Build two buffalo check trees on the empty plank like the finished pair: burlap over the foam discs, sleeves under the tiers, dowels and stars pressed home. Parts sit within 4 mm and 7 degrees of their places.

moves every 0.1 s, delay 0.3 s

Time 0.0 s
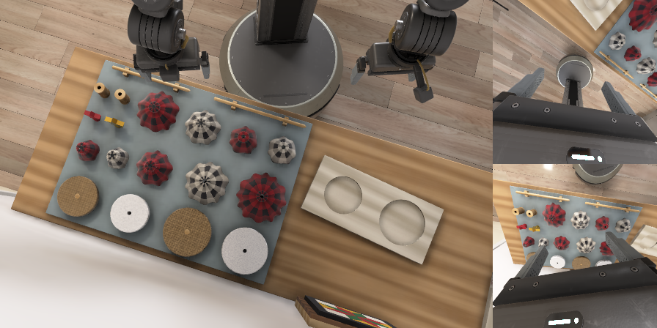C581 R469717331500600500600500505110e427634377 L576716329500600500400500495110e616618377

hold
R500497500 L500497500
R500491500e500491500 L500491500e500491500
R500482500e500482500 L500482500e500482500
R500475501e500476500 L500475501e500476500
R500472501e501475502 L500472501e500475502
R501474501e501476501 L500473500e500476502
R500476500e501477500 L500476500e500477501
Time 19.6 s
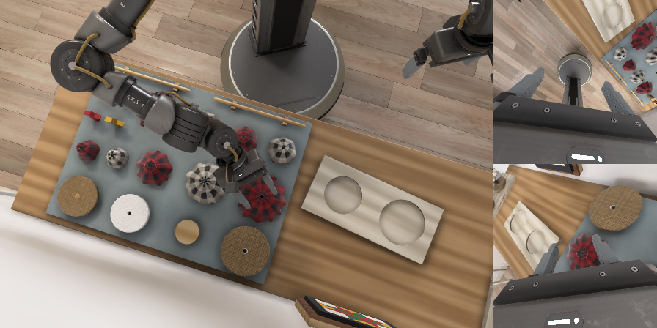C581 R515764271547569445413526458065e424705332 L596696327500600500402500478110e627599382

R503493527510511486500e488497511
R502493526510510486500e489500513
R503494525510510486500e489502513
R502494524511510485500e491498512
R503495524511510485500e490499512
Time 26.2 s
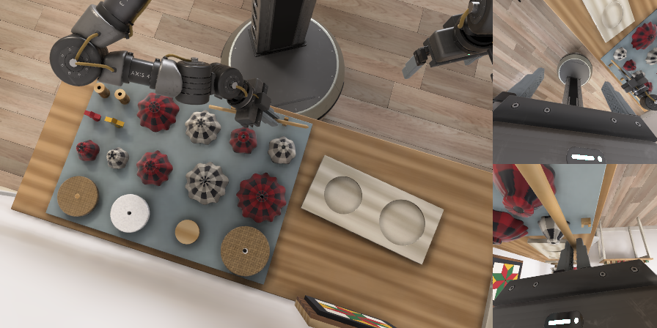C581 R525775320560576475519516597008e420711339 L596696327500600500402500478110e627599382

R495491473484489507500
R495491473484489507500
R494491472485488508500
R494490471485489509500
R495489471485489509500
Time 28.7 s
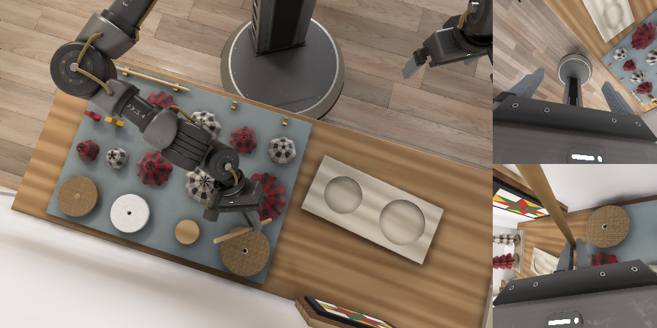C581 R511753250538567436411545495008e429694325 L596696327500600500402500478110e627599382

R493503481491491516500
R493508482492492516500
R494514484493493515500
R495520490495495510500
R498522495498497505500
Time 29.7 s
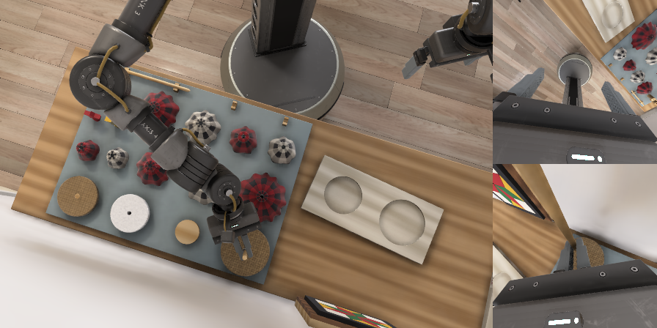C581 R506762235526565428406501466008e437697320 L596696327500600500402500478110e627599382

hold
hold
R500501500
R500502500
R500503500
R500504500
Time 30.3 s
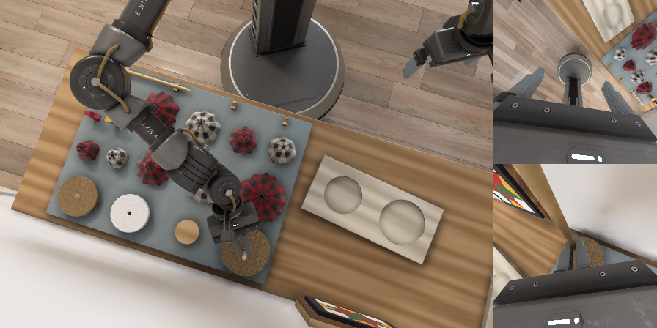C581 R505762236526565428406501467008e436697320 L596696327500600500402500478110e627599382

R500505500
R500506500
R500505500
R500505501
R500505501
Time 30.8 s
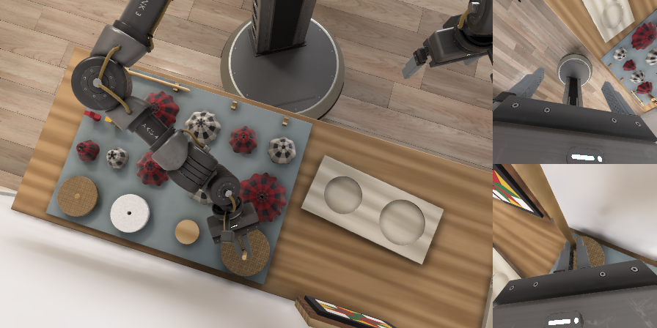C581 R505764235526565428406501467008e437698320 L596696327500600500402500478110e627599382

R500505500
R500503500
hold
hold
hold
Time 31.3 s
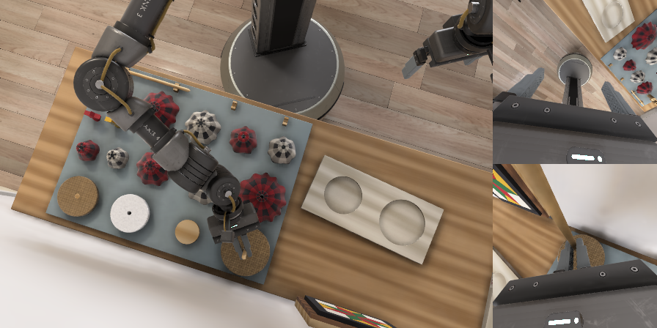C581 R505766235526565428406501467008e437700320 L596696327500600500402500478110e627599382

R500502500
R500505500
R500509500
R500511500501500501500
R500514501
R500519501502500501500
R499524501504500501500e507505497
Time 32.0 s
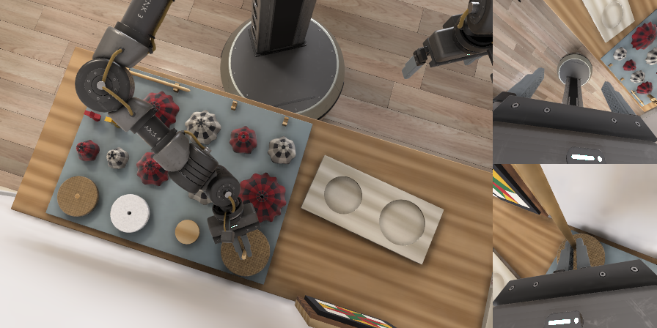C581 R505768235526565428406501467008e437701320 L596696327500600500402500478110e627599382

R499528500
R499528500
hold
hold
R499515501504498501500
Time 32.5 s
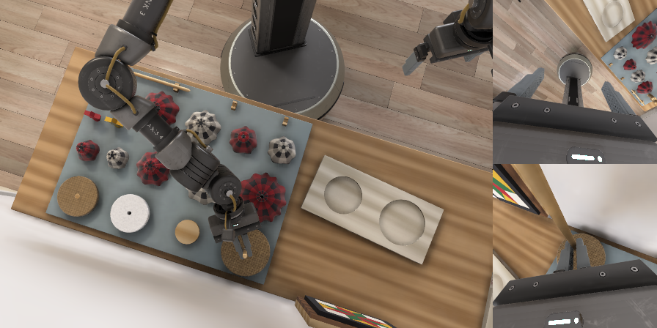C581 R506768236525564427405500468008e439701320 L596696329500600499402500478110e627599381

R499502501503498501500
R499488500502499500500
R502474501501499500500
R513464505500497500500
R526469511500493500500
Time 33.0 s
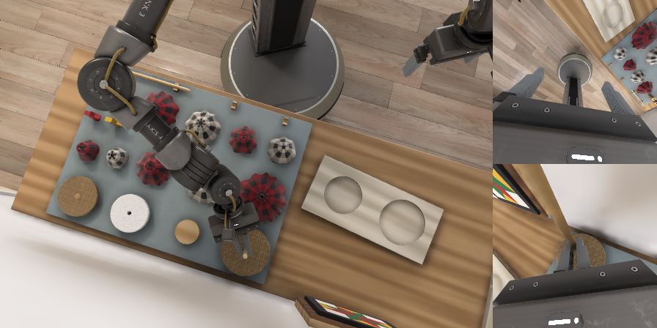C581 R506768235526564427406500467008e438701320 L596696327500600500402500478110e627599382

R542483516500489500500
R552497518500486500500
R558504519500485500500e524501487
R558504520500485500500
R558502522500484500500
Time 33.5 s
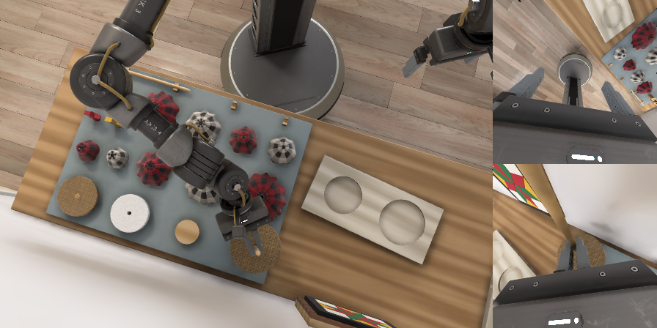C581 R514756239532564430409500459008e438695319 L596696328500600500402500478110e627599382

R558502523500484500500
R557503522500484500500
R557504522500484500500
R558504522500484500500
R557503522500485500500e538501490
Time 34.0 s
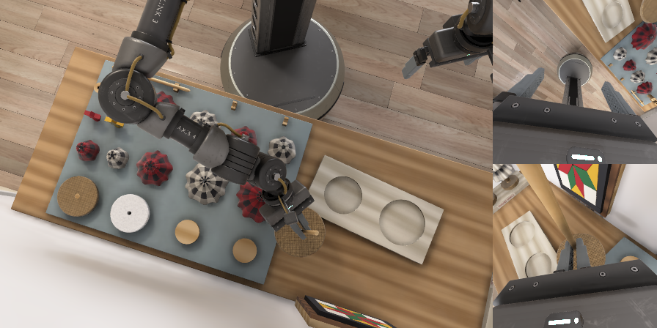C581 R544757249549564441423500436008e451696312 L596696327500600500402500478110e627599382

R557502523500484500500
R555502522500485500500
R549502520500486500500
R539502516500489500500
R522501509
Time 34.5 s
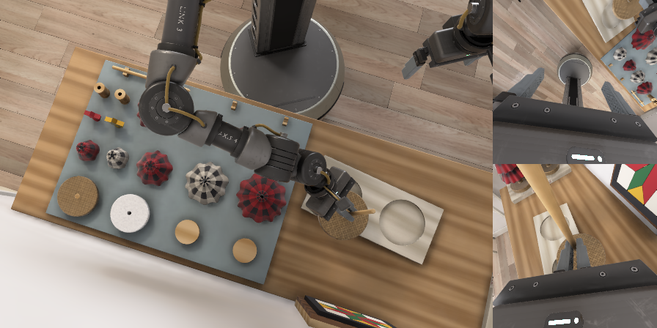C581 R572759260563565457444500417008e469698307 L596696327500600500402500478110e627599382

R509501504500498500500
hold
hold
hold
hold
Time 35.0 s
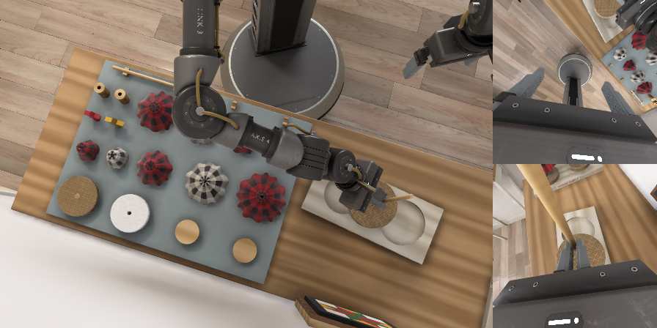C581 R589760267569565467457500410008e482699306 L596696327500600500402500478110e627599382

hold
hold
hold
R511502494500500499500
R524504487
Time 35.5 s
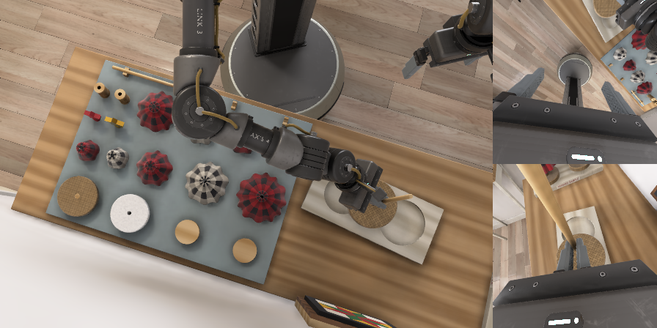C581 R589760267569565467457500410008e482699306 L596696327500600500402500478110e627599382

R536506483
R539506481499500500500
R539507481499500499500
R535508482
R524511487
R513513493
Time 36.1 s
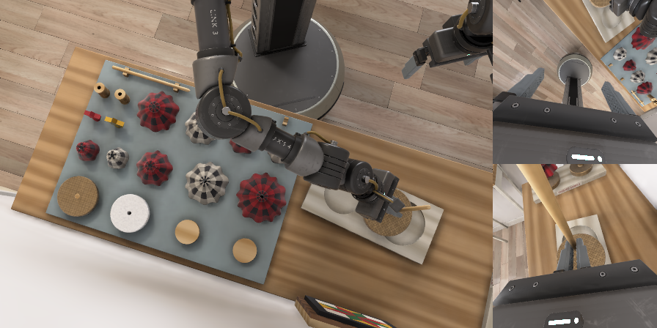C581 R601762260569564467457500410008e496701306 L596696327500600500402500478110e627599382

R504513497
R501509499
R500507500
R500506501
hold
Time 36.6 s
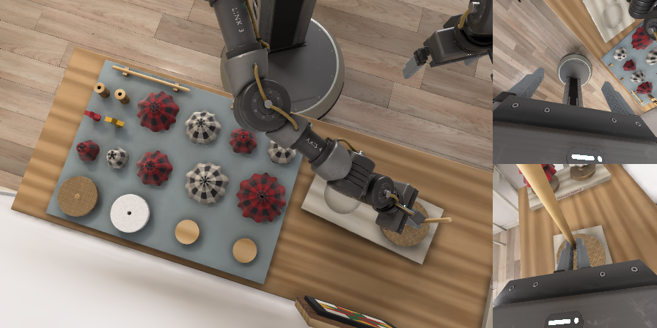C581 R612768255570563467457500410008e512705310 L596696327500600500402500478110e627599382

hold
hold
R499501500500500500520
hold
hold
hold
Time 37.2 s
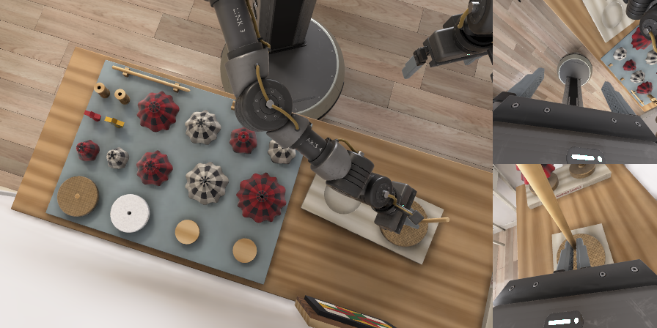C581 R612770255570563467457500410008e513706311 L596696327500600500402500478110e627599382

hold
hold
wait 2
R490493505500500500520
R478486510
R465481515
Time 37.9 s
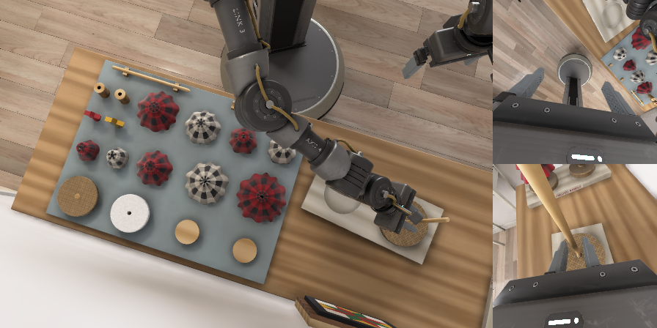C581 R612770255570563467457500410028e513706311 L596696327500600500402500478110e627599382

R458483520
R452489522
R449496524501499501500
R447501525
R446502525e443496506
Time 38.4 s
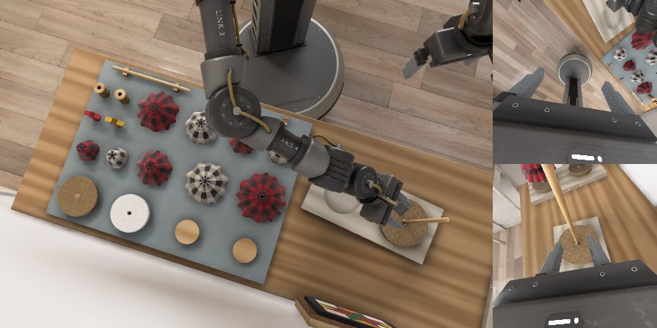C581 R600764260570563466457499410048e495703307 L596696327500600500402500478110e627599382

R446503525
R445502525501500501500
R447503525
R447503525
R447503525
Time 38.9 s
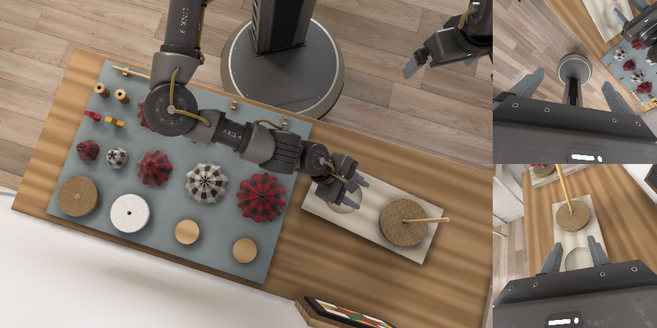C581 R573764272569564467457500410048e466701309 L596696327500600500402500478110e627599382

R447503525501499501500
R447502525
R447502524e453492531
R447502524500500501500
R447502524
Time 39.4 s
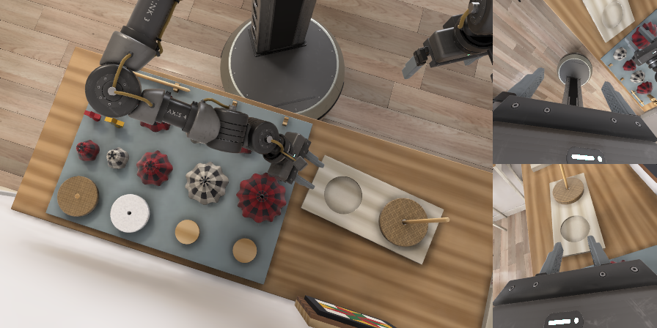C581 R546765285568565467457500410048e439700319 L596696327500600500402500478110e627599382

R447502524501500501500
R447503525
R447502525
R447502524
R447502524501500501500
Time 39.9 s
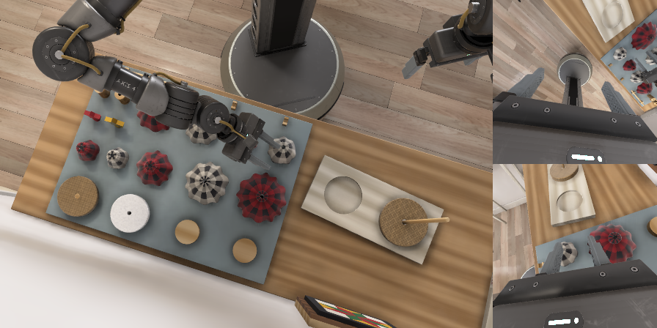C581 R519766297568566468457500410048e416696338 L596696327500600500402500478110e627599382

R448502524
R448502524
R447502524500499501500
R446502524
R446502525501500501500
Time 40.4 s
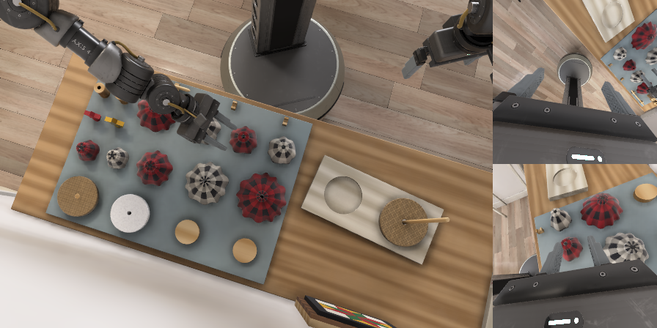C581 R493767310567567469457500410048e400689362 L596696327500600500402500478110e627599382

R447502525e491483543
R448502524e494486541
R448502523500500501500
R447503524
R446502524
